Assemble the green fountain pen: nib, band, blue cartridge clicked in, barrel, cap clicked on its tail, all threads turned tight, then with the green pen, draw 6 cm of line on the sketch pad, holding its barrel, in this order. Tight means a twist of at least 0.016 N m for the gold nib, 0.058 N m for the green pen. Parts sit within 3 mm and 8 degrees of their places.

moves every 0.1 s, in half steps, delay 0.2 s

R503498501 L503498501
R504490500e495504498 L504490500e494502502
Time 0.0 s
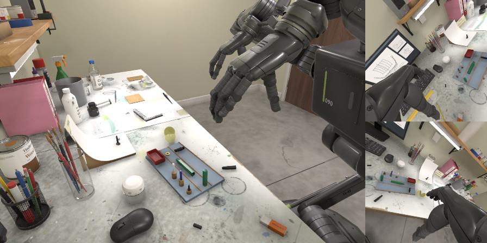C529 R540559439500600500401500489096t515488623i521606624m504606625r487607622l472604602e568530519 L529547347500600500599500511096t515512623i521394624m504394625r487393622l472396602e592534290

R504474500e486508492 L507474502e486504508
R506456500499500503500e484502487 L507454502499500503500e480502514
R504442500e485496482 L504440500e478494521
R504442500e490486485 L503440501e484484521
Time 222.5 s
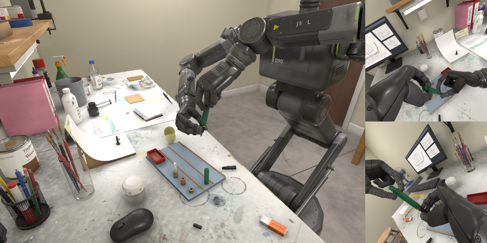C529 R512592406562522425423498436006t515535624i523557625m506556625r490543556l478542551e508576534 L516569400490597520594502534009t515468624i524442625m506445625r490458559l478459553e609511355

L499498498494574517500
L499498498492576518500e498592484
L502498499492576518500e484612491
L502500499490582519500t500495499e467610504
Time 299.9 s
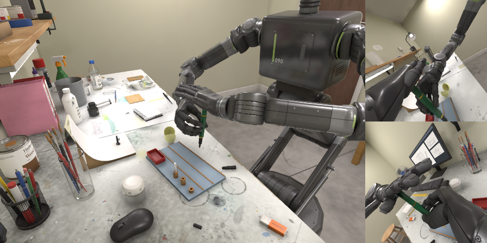C529 R512588404566521428427496432010t508533624i522557626m504558625r487558622l472554609e510579533 L511582411464581547548559435029t555396574i526357597m504346602r482355597l460377586e612561353

L504490500
Rt508528489r501497499 L506486498
L505472496
L507456495502500499500e503474492
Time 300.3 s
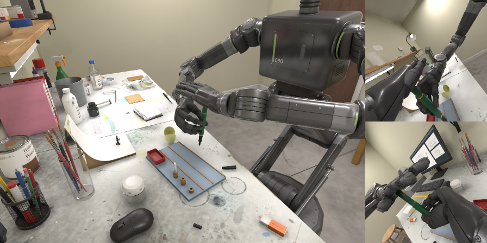C529 R512586404566521428427496432010t510532624i522557626m504558625r487558621l472554609e510579533 L511580410464581547548559436029t555396574i526357597m504346602r482355597l460377586e612560353

L508442493500492496500
L510440488495482487500
L511444485492470478500
L511446483489460470500
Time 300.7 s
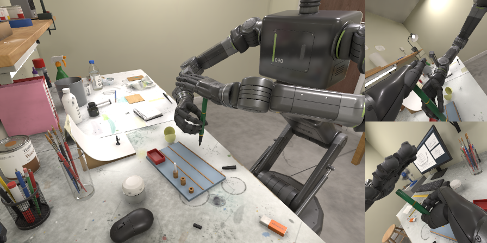C529 R512586404566521428427496432010t510533624i522557626m504558625r488558621l472554609e510579533 L512572409465581547551559437029t555396574i526357597m504346602r482355597l460377586e613555351

L511448483488454468500e517362489
L511448483487454466500
Rt506528489 L511450483487454466500
L511450483487452466500
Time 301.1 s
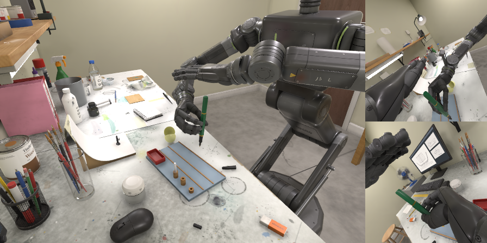C529 R512587404566521428427496432010t510533624i522557626m504558625r488558621l472554609e510579533 L514563405471590532576542450029t555396574i526357597m504346602r482355597l460377586e617535348

L508450482487452466500
L508454482488454468500
L506468487492470478500
L504484494495486491500
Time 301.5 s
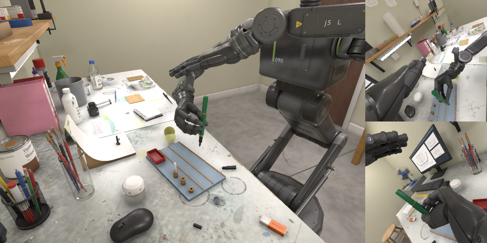C529 R512587405566521428427496432010t510533624i522557626m504558625r488558621l472554609e510579533 L516554401485597517594520474029t555396574i526357597m504346602r482355597l460377586e618511352

hold
L503498501500500500500
Rt505528489r500497499 L503496501
hold
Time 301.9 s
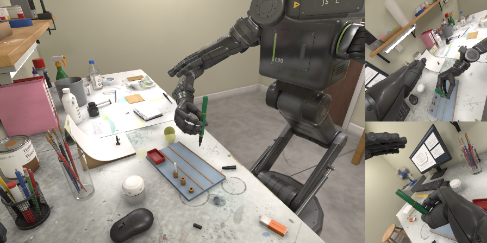C529 R512587404566521428427496432010t510533624i522557626m504558625r488558621l472554609e510579533 L517552399490599513598513483029t555396574i526357597m504346602r482355597l460377586e617504355

hold
hold
hold
L503500501
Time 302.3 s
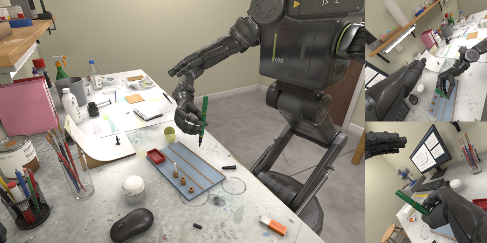C529 R512587405566521428427496432010t509533624i522557625m504558625r488558622l472554609e510579533 L517551399490599513598512483029t555396574i526357597m504346602r482355597l460377586e616504355

hold
hold
L501498502
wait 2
Lt503502501i500501501m500501500
Lt519519512i499509510m500506506r501509509l500501501
Lt521548530i498522519m501521515r502548524l502518513
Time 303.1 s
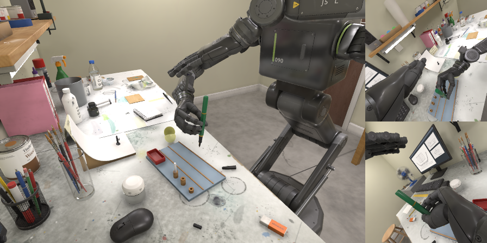C529 R512587405566521428427496432010t509533624i522557625m504558625r488558622l472554609e510579533 L517552400490599513598512483029t555396574i526357597m504346602r482355597l460377586e616504355

Lt500576545i498532523m502536520r506591506l511561515
Lt457590540i499524515m502538516r507591466l518579485
Lt442572522i499517509m501526508r505556446l514561463
Lt457543505l511524460
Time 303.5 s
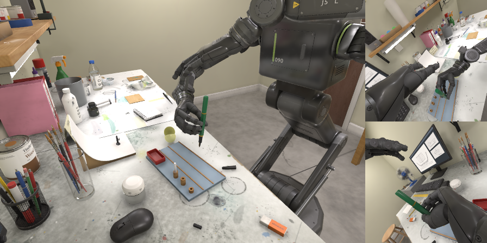C529 R512587405566521428427496432010t509533624i522557625m504558625r488558622l472554609e510579533 L517552400490599513598512483051t576438602i525377615m505367617r485404620l464400600e616504355

Lt482520497l505503484
Lt491508498l502500494
Lt494494500i500506501m500506500l501500497
Lt495489501i500511501m500512500
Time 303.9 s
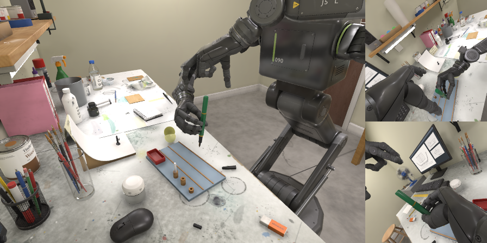C529 R512587405566521428427496432010t509533624i522557625m504558625r488558622l472554609e510579533 L517552400490599513598512483096t521509624i524393624m506393625r490460567l478461562e616504355

Lt498486501i500512501m500512500
Li500512500m500512500
Li500512500m500512500
Li500511500m500512500
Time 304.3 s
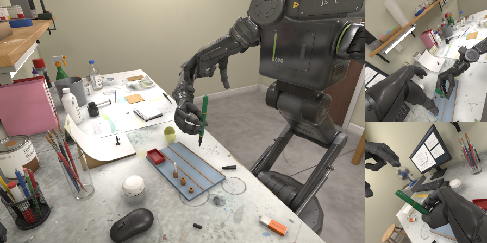C529 R512587405566521428427496432010t509533624i522557625m504558625r488558622l472554609e510579533 L517552400490599513598512483083t515502624i524404625m506403625r490460566l479461560e616504355

Lt500499498i500512500m500512500
Lt500493499i500512500m500512500
Rt505528489i498485494 Lt500490500i500512500m500512500
Lt500489500i500511500m500512500
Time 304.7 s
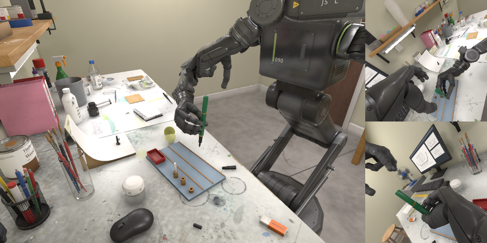C529 R512587405566521428427496432010t509533624i522557625m504558625r488558622l472554609e510579533 L517552400490599513598512483063t515496625i524419626m506418626r490460566l479461560e616504355

Lt500489500i500505500m500506500
Lt500489500i500503500m500504500
Lt500489500i500501500
Lt500496499i500504499m500504499r500500499
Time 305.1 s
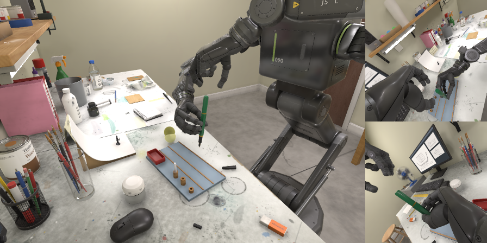C529 R512587405566521428427496432010t509533624i523556626m504558625r488559622l472554609e510579533 L517552400490599513598512483037t515484625i524432626m506432626r490460566l479461560e616504355

Lt500499500i500501500m500501500
Lt500497500i500501500m500501500
Lt501487497i499505499m500505498r500499498l500499498
Lt500498500i500499500m500499500r500499500l500499500
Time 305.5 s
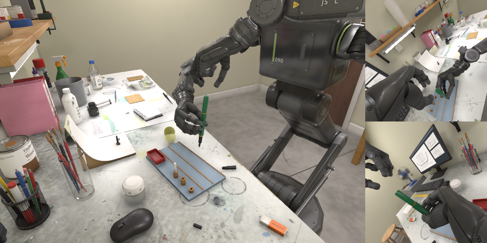C529 R512587405566521428427496432010t509533624i523556626m504558625r488559622l472554609e510579533 L517552400490599513598512483027t515476624i524434625m506434625r490460566l479461559e616504355

Lr500500501l500500501
hold
L503500501
L503506503
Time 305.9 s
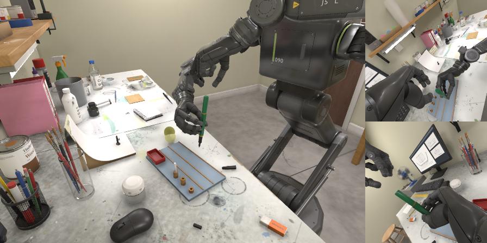C529 R512587405566521428427496432010t509533624i523556626m504558625r488559622l472554609e510579533 L517552400490599513598512483023t515472624i524434625m506434625r490460566l478461559e616504355

L501512504e495498504
L501516504
L499516503
L500516504
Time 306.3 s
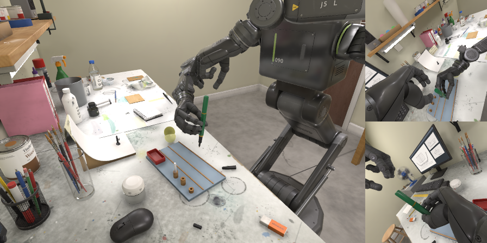C529 R512587404566521428427496432010t509533624i523556626m504558625r488559622l472554609e510579533 L517553400490599513598512483025t515473624i524433625m506433625r490460566l478461560e616504355

L501516504
L501516504
L501512502
hold
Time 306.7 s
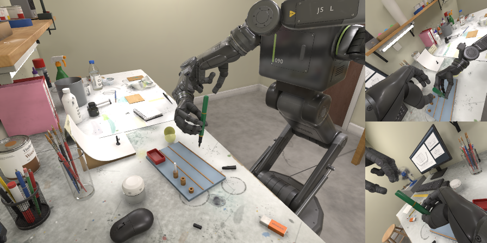C529 R512587405566521428427496432010t509533624i523556626m504558625r488559622l472554609e510579533 L516557401490599513598512483025t515473624i524433625m506433625r490460566l478461560e615504355

hold
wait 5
L502506506496500501500
L504514511491500504500
L504520516488500502500
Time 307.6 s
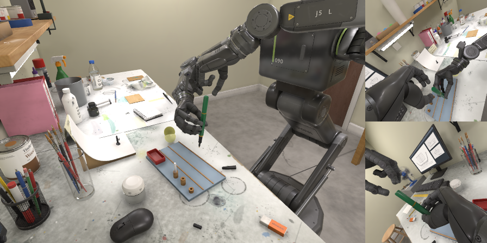C529 R512587405566521428427496432010t509533624i523556626m504558625r488559622l472554609e510579533 L516558401490599513598512483025t515473624i524433625m506433625r490460566l478461560e615505355

L503520514488500502500
L502520512490498502500e488484513
L501518508491498504500
L500516506
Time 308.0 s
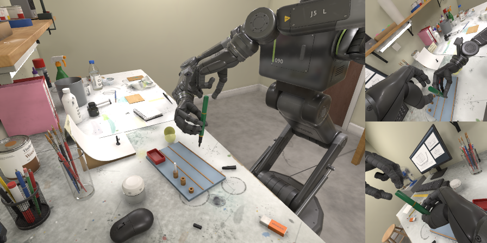C529 R512587405566521428427496432010t509533624i523556626m504558625r488559622l472554609e510579533 L516562402489599507598512482025t515473624i524433625m506433625r490460566l478461560e613503357

L501512504
L501508502
L502502499
hold
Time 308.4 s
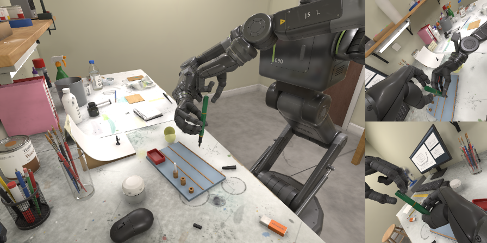C529 R512587405566521428427496432010t509533624i523556626m504558625r488559622l472554609e510579533 L516565404487599503598513482025t515473624i524433625m506433625r490460566l478461560e611502358

hold
hold
Lt500497500i500503500m500503500
Lt500495500i500505500m500505500
Lt500495500i500505500m500505500
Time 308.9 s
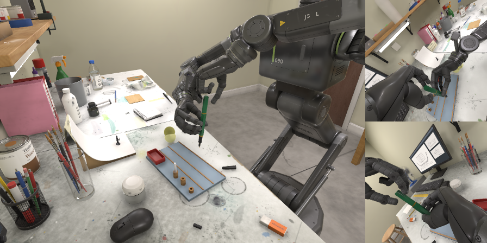C529 R512587405566521428427496432010t509533624i523556626m504558625r488559622l472554609e509579533 L516566403487599503598513482025t515473624i524433625m506433625r490460566l478461560e611502358

Lt500496500i500505500m500505500
Lt500496500i500505500m500505500
Lt500496500i500505500m500505500
Lt500496500i500505500m500505500
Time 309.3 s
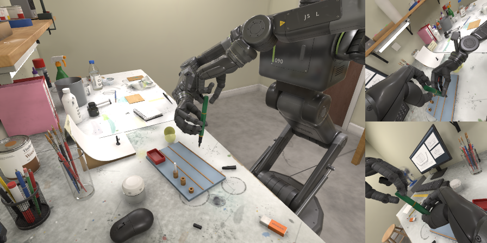C529 R512587405566521428427496432010t509533624i523556626m504558625r488559622l472554609e509579533 L516566403487599503598513482013t515468624i524439625m506439625r490460566l478461560e611502358

Lt500501500i500506500m500501500
Lt500497499i500502499m500502499
Lt500495499r500499498l501500498
Lt500493499i499501499m500503499r500500497
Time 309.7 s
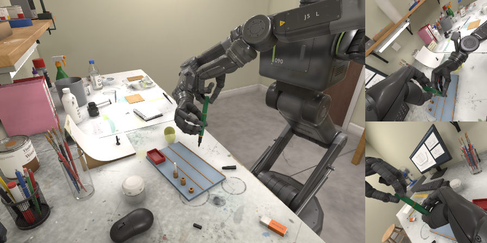C529 R512587405566521428427496432010t508533624i523556625m504558625r488559622l472554609e509579533 L516566403487599503598513482009t515467625i524444626m506443626r490460566l478461560e611502358

Ll501500497
Lt500495499r500500497
Lr500499498l500499498
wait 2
L503494501
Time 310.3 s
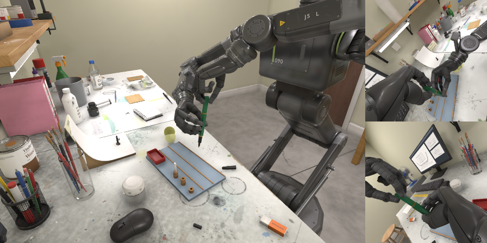C529 R512587405566521428427496432010t508533624i523556626m504558625r488559622l472554609e509579533 L516566403487599503598513482008t515465625i524443626m506443626r490459562l479460556e611502358

L503492501
L503490501
L502490499
L502490499
hold
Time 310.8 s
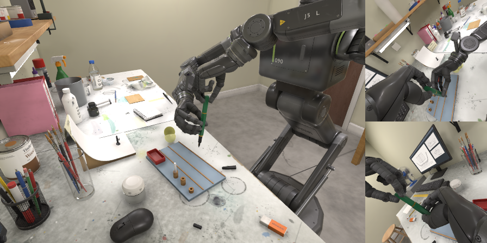C529 R512587405566521428427496432010t508533624i523556625m504558625r488559622l472554609e509579533 L516565404488599503598513482008t515465625i524443626m506442626r490459562l479460556e611502358

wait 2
Lt500498499i500501499m500502499
Lt500499500i500499500m500501500
Lt500501500m500499500
Lt500502500i500498500m500498500
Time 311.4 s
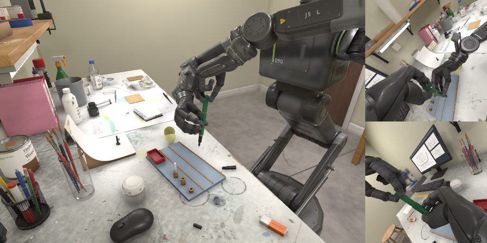C529 R512586404566521428427496432010t509533624i523556626m504558625r488559622l472554609e509579533 L516565403487599503598513482008t515466625i524443626m506442626r490459562l479460556e612502358

Lt500502500i500498500m500497500
Lt500503500i500497500m500497500
Lt500507500i500492500m500492500r500500502l500500501
Lm500493499l500500502
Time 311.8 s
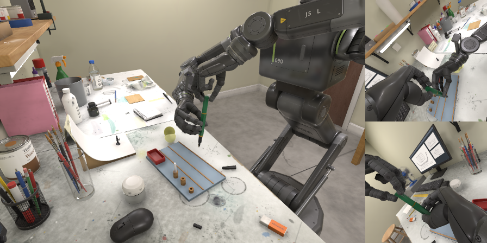C529 R512587405566521428427496432010t509533624i523556626m504558625r488559622l472554609e509579533 L516564403487599503598513482012t515468625i524441626m506440626r490459562l479460556e612502358

Lr500500502l500501503
Lt500501499r500500502
hold
Lr500500502l501500501
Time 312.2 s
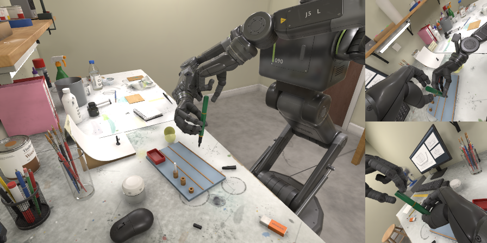C529 R512587405566521428427496432010t508533624i523556626m504558625r488559622l472554609e510579533 L516564403487599503598513482026t515474625i524433626m507432626r490459564l478461558e612502358

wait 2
Rt506527490i497486495 L504480500
Rt505525490i497487495m500494497 L508462499
Rt505524491i498488495 L510450498
Rt505523492m500495497 L514456491501500502500
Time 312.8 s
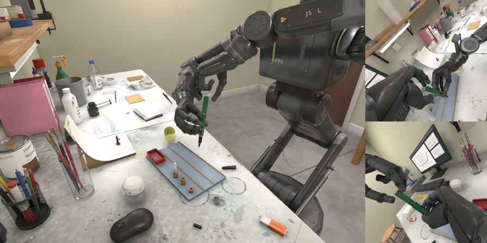C529 R512587405566521428427496432010t509533624i521557626m504558625r488559622l472554609e510579533 L516563403487599503598513482026t515474624i524433626m507432626r490459566l479461560e612501358

Rt505522492 L528472468500498511500e551498481
R500498506t505521493i499488496m500495498 L546486440501494521500e583512466
R486494535503508501500i499489496 L563502417503490531500
R470490569504516500500 L570510407505490535500
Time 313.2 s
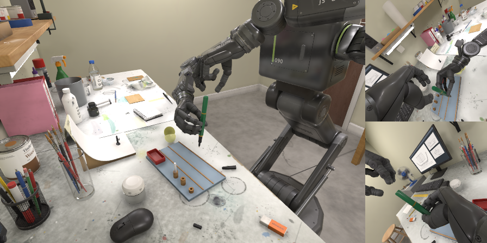C529 R511587405566521428427496432010t508533624i521557626m504558625r488559622l472554609e510579533 L519556400483599502597517483026t515474624i524433626m507432626r490459566l479461560e617500357

R454484599507524502500t504521493r500497499e491418595 L573514404505490535500
R451484608506524500500e497406599 L571516405503490535500
R450484611506526500500e506402594 L571518405502488533500
R449486609508526499500e518412587 L569518406503488535500
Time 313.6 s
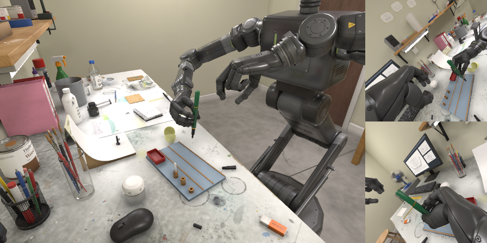C529 R505585418558524422420498440010t509532624i521557626m504558625r487558622l472554609e509571544 L531557382462592503592539490026t515474624i524433626m507432626r490459566l479461560e641510348

R449484609509526501500e529422583 L568516404503490535500
R451484608507524502500e540436579 L567516411504490533500
R449486609507524502500 L545512438501494521500
R450486606506524500500
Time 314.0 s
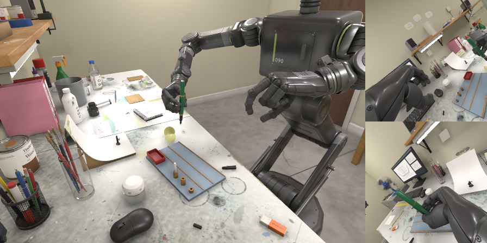C529 R494583438544528415411500455010t508532624i521557626m504558625r487558622l472554609e511553561 L544560364441581501581559497026t515474624i524433626m507432626r490459566l479461560e665527348

R447486608508526499500 L500498496
R447486608508526499500 L498498501500500500500
R449486607506524500500
R451486608507524502500
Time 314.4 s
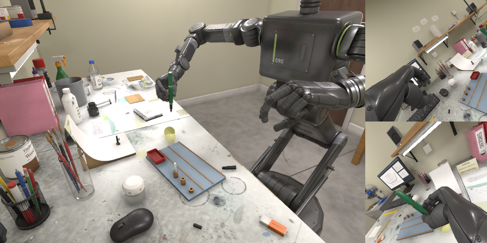C529 R484581459529533410405502470010t508532624i521557626m504558625r487558622l472554609e521544576 L548561359436577500577564499026t515474624i524433626m507432626r490459566l479461560e674532350

R450486606507524502500e551452539
R449488607506524500500
R451492597506524500500t503520493
R458504586506522500500
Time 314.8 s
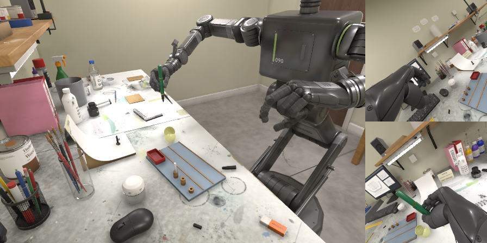C529 R473579479513537408401502487010t508532624i521557626m504558625r487558622l472554609e532536585 L548561359436577500577564499026t515474624i524433626m507432626r490459566l479461560e674532350

R466520568504516500500
R472540551504510499500
R483562530502504499500
R493572511
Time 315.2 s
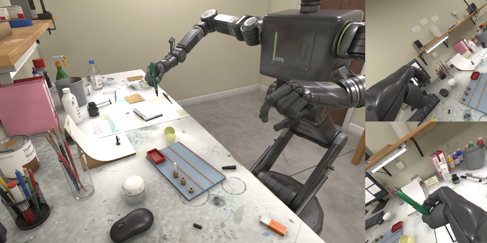C529 R465581494501541409400502500010t508532624i521557626m504558625r487559622l472554609e538529588 L548561359436577500577564499026t515474624i524433626m507432626r490459566l479461560e674532350

R498568501
R499552498
R499536498
R502528499
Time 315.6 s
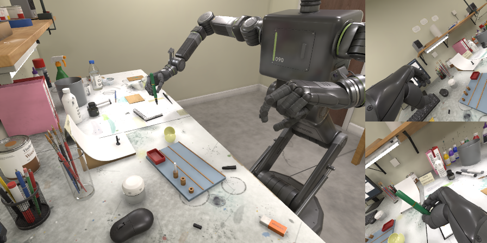C529 R463593497500541409400503501010t508532624i521557626m504558625r487559622l472554609e534532586 L548561359436577500577564499026t515474624i524433626m507432626r490459566l479461560e674532350

R502516499
hold
hold
hold
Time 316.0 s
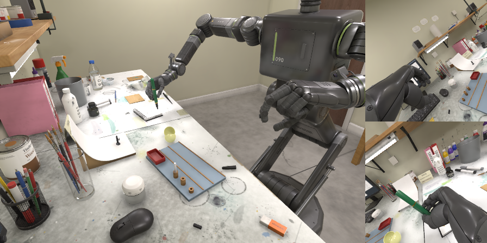C529 R464598497500541409400503501010t508532624i521557626m504558625r487559622l472554609e532535585 L548561359436577500577564499026t515474624i524433626m507432626r490459566l479461560e674532350

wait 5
R497498499 L499500496
hold
hold
hold
R498502501
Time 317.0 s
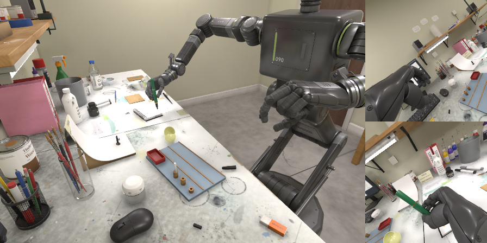C529 R463598497500541409400503501010t508532624i521557626m504558625r487559622l472554609e532535585 L548561358436577500577564499026t515474624i524433626m507432626r490459566l479461560e674531350

R498506505
R496510506499500503500
R498510505
R499510503
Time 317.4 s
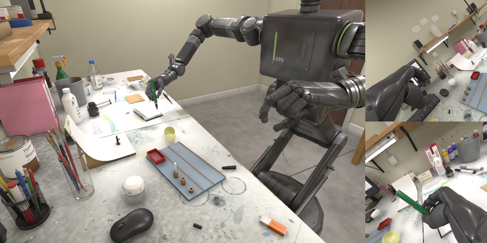C529 R463599497500541409400502501010t508532624i521557626m504558625r487559622l472554609e532535585 L548561358436577500577564499026t515474624i524433626m507432626r490459566l479461560e674531350

hold
R500504500
R500504500
hold
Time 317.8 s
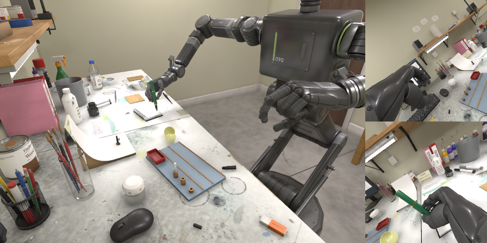C529 R463601498499540409400502501010t508532624i521557626m504558625r487559622l472554609e531536584 L547561358436577500577564499026t515474624i524433626m507432626r490459566l479461560e674531350

hold
hold
R500500500
R500502500
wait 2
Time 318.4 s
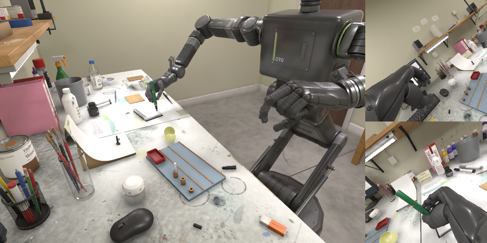C529 R463601498499540409400501501010t508532624i521557626m504558625r487559622l472554609e531536584 L548561358436577500577564499026t515474624i524433626m507432626r490459566l479461560e674531350

hold
R496502506
R492502512
R489502515t502520493i500490496m500496498
R490500514
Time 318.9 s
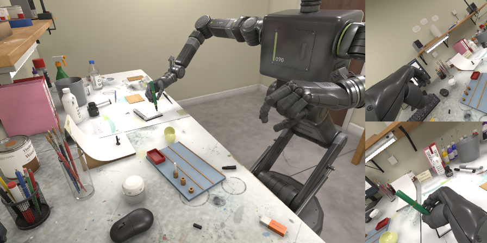C529 R462602498499540408400501501010t508532624i521557626m504558625r487559622l472554609e531536584 L548561358436577500577564499026t515474624i524433626m507432626r490459566l479461560e674531350

R490500512
R492500512
R492500512
R490500512
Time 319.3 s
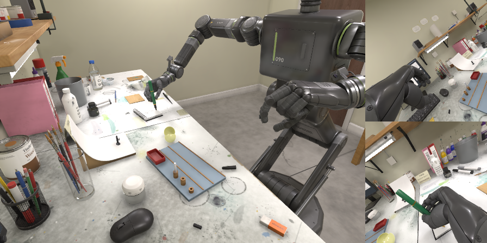C529 R460602501499540409400502501011t509532624i522557626m504558625r487558621l472554609e531536584 L548561358436577500577564499026t515474624i524433626m507432626r490459566l479461560e674531350

R490500512
R490500512
R492500512
R490500512
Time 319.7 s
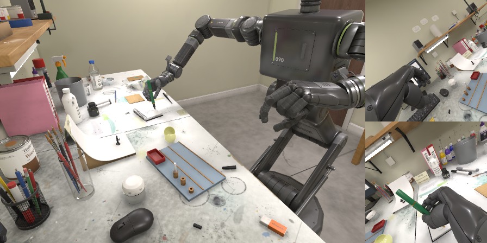C529 R459602503499541409400502501011t509532624i522557626m504558625r487558621l472554609e531536584 L548561358436577500577564499026t515474624i524433626m507432626r490459566l479461560e674531350

R492500512
R490500512
R490500512
R490498512
